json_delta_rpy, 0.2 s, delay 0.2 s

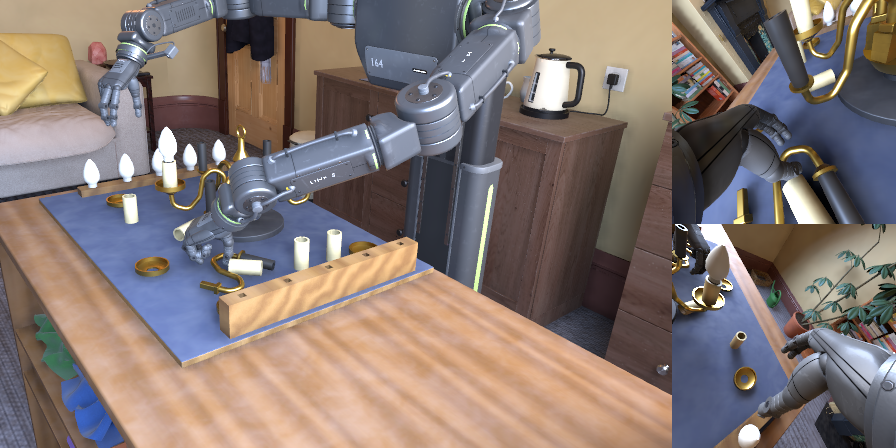R 543 -397 199, 0 1 -100, 91 41 0, 73, tips 12 -3 105, 20 82 106, 5 82 105, -8 34 56, -18 32 50. L 585 -4 32, -22 -15 -96, -56 83 0, 32, tips 13 -16 105, 20 -61 105, 5 -61 105, -8 -34 56, -18 -33 50. Base. Camera 1094 820 521, -64 -65 -40, -73 69 4

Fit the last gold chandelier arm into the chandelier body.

{"right": {"grip": 0.91}, "left": {"position": {"x": 1.4, "y": 5.0, "z": 16.5}, "rotation": {"roll": 0.8, "pitch": -0.1, "yaw": 4.8}, "grip": 0.64, "thumb": {"thumb_x": -0.1, "thumb_y": 10.2, "thumb_z": 0.0}, "index": {"index_x": 0.2, "index_y": -11.2, "index_z": 0.3}, "middle": {"middle_x": 0.0, "middle_y": -10.3, "middle_z": 0.0}}}
